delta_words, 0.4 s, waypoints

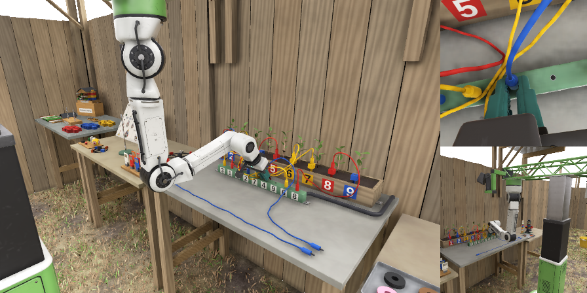R 186 475 1058, 45 78 44, 70 0 -72, 13. Base. Camera 538, 0 30 95, 100 2 0

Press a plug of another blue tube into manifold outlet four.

R left 2 down 21 near 1 tipnear 2 tipleft 2 close 12 B500500500
